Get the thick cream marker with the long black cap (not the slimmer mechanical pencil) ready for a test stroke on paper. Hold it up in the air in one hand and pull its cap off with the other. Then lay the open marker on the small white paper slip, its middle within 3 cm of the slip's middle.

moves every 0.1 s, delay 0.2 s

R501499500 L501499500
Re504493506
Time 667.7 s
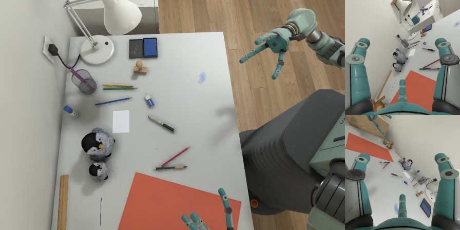C573 R576669356428507431431489571142t500418647i571541647m429541647e676705390 L522671232442507581581516556142t500582647i571459647m429459647e609712180

Re512483515
Re517473522
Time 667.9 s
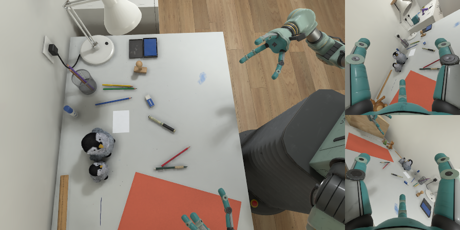C573 R576669356428507431431490571142t500418647i571541647m429541647e676704390 L522671232442507581581516556142t500582647i571459647m429459647e609712180

Re519468524
Re517466523
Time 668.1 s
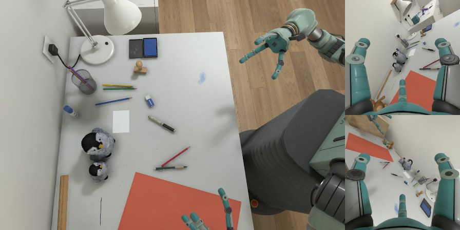C573 R576669356428507431431489571142t500418647i571541647m429541647e679700394 L522671232442507581581516556142t500582647i571459647m429459647e609713180

Re515465521
Re513465519
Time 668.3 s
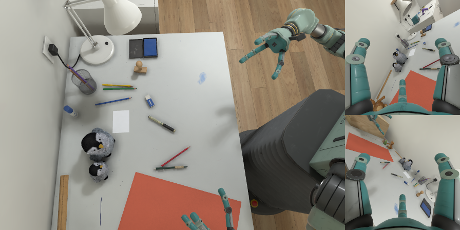C573 R576669356428507431431489571142t500418647i571541647m429541647e682694398 L522671232442507581581516556142t500582647i571459647m429459647e609712180

Re510466517
Re508467516
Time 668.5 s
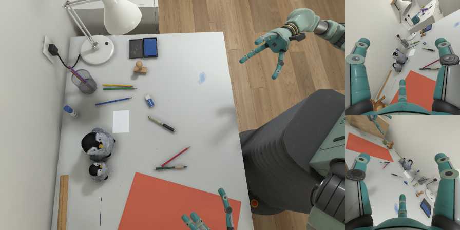C573 R576669356428507431431489571142t500418647i571541647m429541647e685688402 L522671232442507581581516556142t500582647i571459647m429459647e609712180

Re506468514
R500499499t500505500i496498500m504498500e504472512 Lt500495500i495503500m505503500
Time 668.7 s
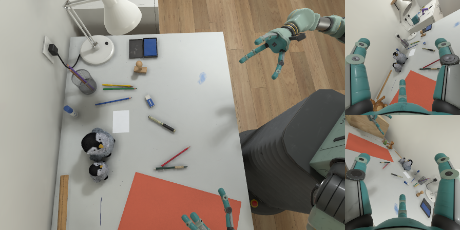C573 R576669356428507431431489571142t500418647i571541647m429541647e686683404 L522671232442507581581516556142t500582647i571459647m429459647e609712180

R497503496497502498500t500512500i490494500m510494500e500486506 L500499502500501496500t500488500i489506500m511506500
R492508492494505495500i490494500m510494500e496500501 L500501505500503492500t500488500i490506500m510506500
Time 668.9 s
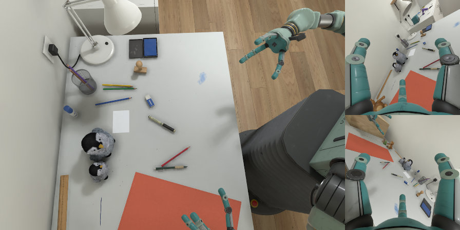C573 R576669356428507431431490571142t500419647i570540647m430540647e687677407 L522671232442507581581516556142t500581647i570460647m430460647e609712180

R486513486490508492500t500509499i491495499m509495499 L499502508501505486500t500490500i491505500m509505500
R481516482487511489500t500506500i491495500m509495500 L498503510501506483500t500494500i490506500m510506500
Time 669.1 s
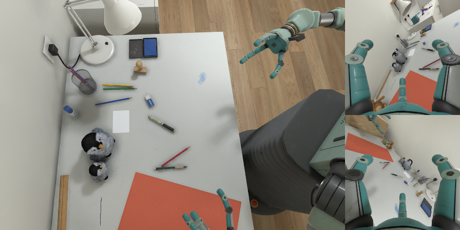C573 R575670355426507433432493573127t500428647i562536647m438536647e687676407 L522672233444509582582513555126t500571647i562464647m438464647e608711179

R479517480486512489500t500506500i490495500m510494500 L498503511501506482500t500495500i490506500m510506500
R479516480486512489500t500506500i490494500m510494500 L498503512501506482500t500495500i491506500m509506500
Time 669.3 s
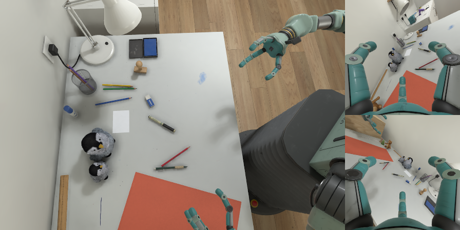C573 R571674352422507438438505578114t500433647i556532647m444532647e685677407 L522673235449515585586502551113t500566647i555468647m445468647e606709176

R481514481486510490500t500507500i490494500m510494500 L498503511501506482500t500494500i490506500m510506500
R483512483487510490500t500507500i490494500m510494500e464451513 L498502510501506484500t500493500i490506500m510506500
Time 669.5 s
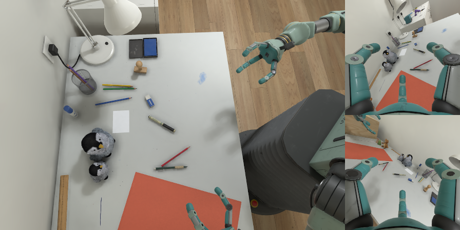C573 R568677349419507442443513581105t500436647i551530647m449529647e681674409 L521673237453519586587495549105t500564647i551471647m449471647e602706173

R484513484487510490500t500508500i490494500m510494500e460454509 L499502510500506484500t500492500i490505500m510505500
R482516484487511489500t500508500i490494500m510494500e454463503 L499503511501506483500t500491500i490506500m510505500
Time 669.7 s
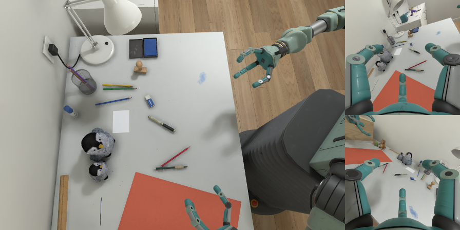C573 R564679345416507446449526582090t500442647i544525647m456525647e675666411 L521674239459524588588483545090t500559647i543475647m457475647e599704171

R479519483487512488500t500509500i490494500m510494500e451475498 L499503512501506482500t500491500i490506500m510506500
R478519481486513487500t500509500i496497500m505498500e451489493 L498504512501506481500t500491500i495503500m505503500
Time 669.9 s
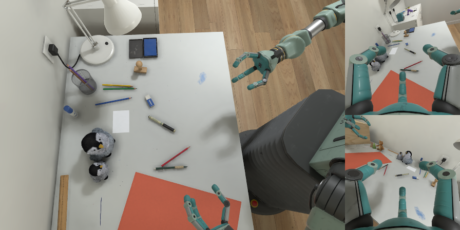C573 R560682342413508451457535583078t500447647i538522647m462522647e668659412 L521675241465527590587474542078t500553647i538478647m462478647e596701170

R478518480486513487500t500511500i495497500m505498500e452498489 L497503513501507480500t500490500i495503500m505503500
R478518479485513487500t500512500e456508487 L498504513501507480500t500488500i496502500m504502500
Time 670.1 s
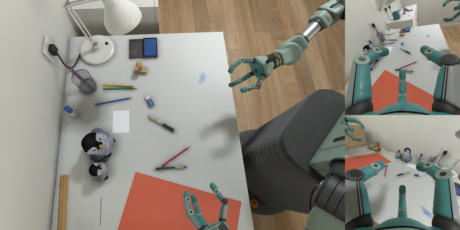C573 R557685340411510455464543583070t500451647i535520647m466520647e659657411 L520676243470529591586467539069t500549647i534481647m466480647e592699169

R478518479485513487500t500505499i490495498m509494498e458514484 L498503513501507480500t500498499i496502499m504502499
R478518479485513487500t500501500i499500500m501499500 L498504513500507480500t500489497i484509495m516509495
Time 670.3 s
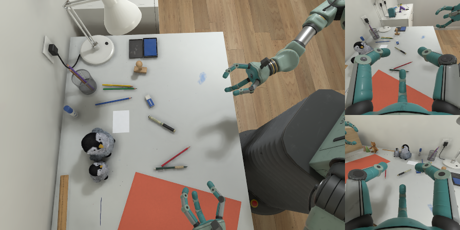C573 R553688337409514461473552581063t500458647i533519647m467519647e651657409 L520677245478532592583456535062t500542647i532482647m467481647e587696168

R478517479485513488500t500502500 L498503513500507480500t500495500i499500500m501500500
R478517479485513488500 L498504513501507480500t500488498i488507496m512507496
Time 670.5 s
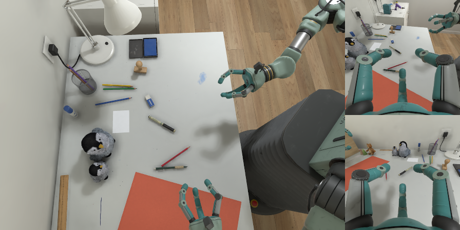C573 R548692332407519468487563576056t500460646i529517646m471517646e645660406 L519678248488534593577444531047t500537645i525486645m475486645e583694167

R478517479485513488500 L498504513501507481500t500500501i507496502m493496502
R477518479485512488500 L498504514501507481500
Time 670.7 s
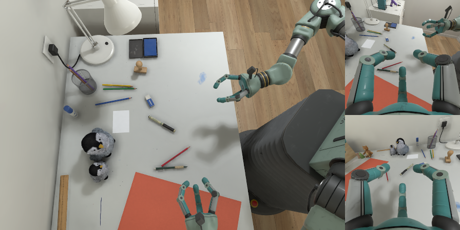C573 R543695329406523473497570571058t500462647i532518647m469518647e638664402 L519679250496534594571435527040t500532645i523487644m477487644e579691167

R477518480484512488500 L498504514501507480500
R477518481484512488500 L498504514501507480500
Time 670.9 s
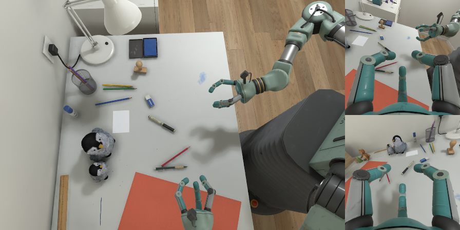C573 R539699325406527478507576564058t500463647i532519647m469518647e632667398 L518680252504534594564427524050t500534646i528484646m472484646e575689168

R478518482484513487500 L498504513501507480500
R478519482485513487500 L498504513501507480500
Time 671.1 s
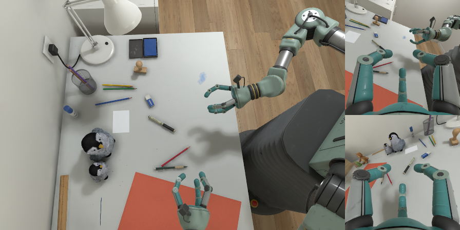C573 R535703322407532482517581556058t500463647i532519647m468518647e627670393 L518681255512532594555419521053t500535646i530483646m470482646e571687169

R478519482485513488500 L498504513500506480500
R477520483485512488500 L498504514500506481500
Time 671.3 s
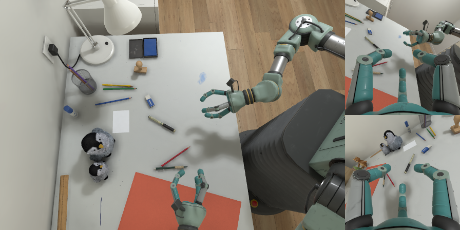C573 R532705320408537485525584549058t500463647i532519647m468518647e622673388 L518682257518530594548414519054t500535646i530483647m470482647e567686170

R478521485485512488500 L498505514501506481500
R478522487485513488500 L499505514501507480500
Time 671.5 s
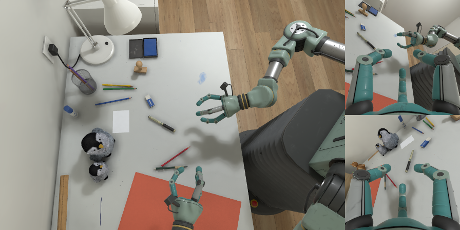C573 R527710317411544488537586536058t500463647i532519647m468518647e618676383 L517683259526527593536408516054t500535646i530483647m470482647e563684171

R479523488485512488500 L499505513501507481500
R481522490486511489500 L499504512501506482500
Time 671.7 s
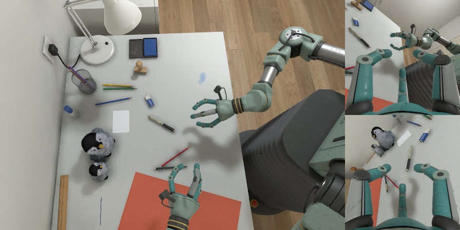C573 R523714314413549491546585525058t500463647i532519647m468518647e615678379 L517684262533522592525404514054t500535646i530483647m470482647e559683173

R484519493488510490500 L499503510501505485500
R489515496490508493500 L500502508500504488500
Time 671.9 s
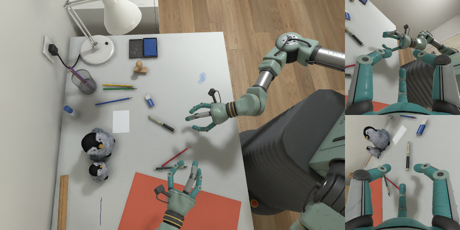C573 R520718313416553492551584518058t500463647i532519647m468518647e612680374 L517685263538519591518402513054t500535646i530483647m470482647e555682175

R493511498493506495500 L501501506500503492500
hold
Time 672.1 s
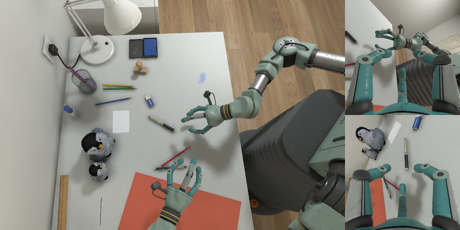C573 R517722312418557493557582508058t500463647i532519647m468518647e610681371 L516685265542515589509401512054t500535646i530483647m470482647e553682177

R499501500 L501499502500501498500
hold
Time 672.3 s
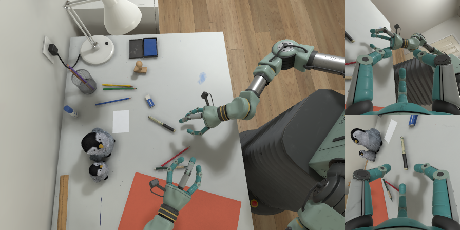C573 R517723312419559493558581505058t500463647i532519647m468518647e610682370 L516686266543514589506401512054t500535646i530483647m470482647e552682178

R501498500500500500500 L502498500
hold
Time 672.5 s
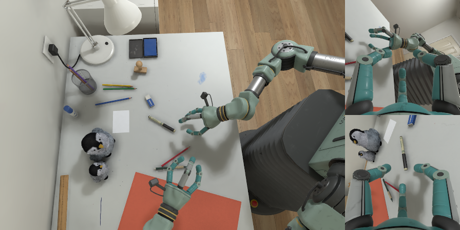C573 R517723312419559493558581505058t500463647i532519647m468518647e610682369 L516686266544514589506401512054t500535646i530483647m470482647e552682178

R501498500t500502500i498499500m502499500
R497501500t500510500i491495500m509495500
R492504500t500512500i489494500m511494500
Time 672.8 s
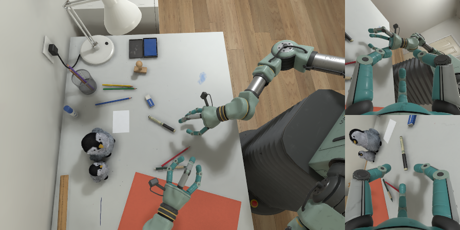C573 R517723312419559493559581505056t500464647i531518647m469518647e609681369 L516686266544514589506401512054t500535646i530483647m470482647e552682178

R484507500t500509500i493496500m507496500
R478509500t500504499i494496498m506497498
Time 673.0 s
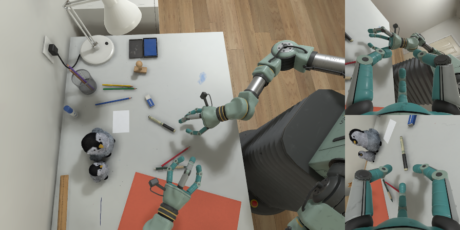C573 R515724312419559493559581505043t500471647i526515647m475515647e609682369 L516686266544514589506401512054t500535646i530483647m470482647e552682178

R474510500t500503500i497498500m503498500
R473511501t500503499i496497498m505497498
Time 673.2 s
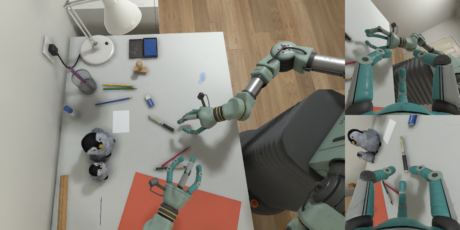C573 R510726312419559493559581505034t500475646i521512646m479512646e607681366 L516686266544514589506401512054t500535646i530483647m470482647e552682178

R473512500t500500501i500500501m499500501
R473512500t500501500i498499500m502499500
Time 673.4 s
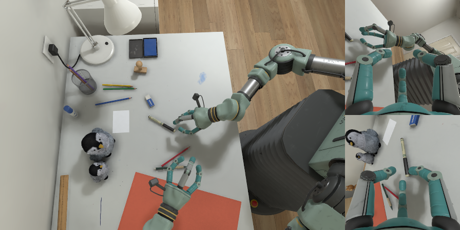C573 R507728312419559493559581505031t500476646i520512646m480512646e605681363 L516686266544514589506401512054t500535646i530483647m470482647e552682178

R477513500t500500501i501501501m499501501
R481513500t500501500
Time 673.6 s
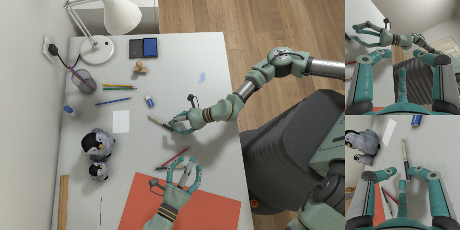C573 R502730312419559493559581505031t500476647i520511646m480511646e603681359 L516686266544514589506401512054t500535646i530483647m470482647e552682178

R487513500
R491510500500499500500t500502500i499499500m501499500
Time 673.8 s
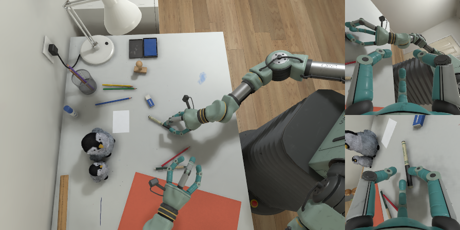C573 R497733312419559493559581505030t500477647i520512647m481512647e601681356 L516686266544514589506401512054t500535646i530483647m470482647e552682178

R496508500t500505500i491495500m504497500
R499506499t500505500
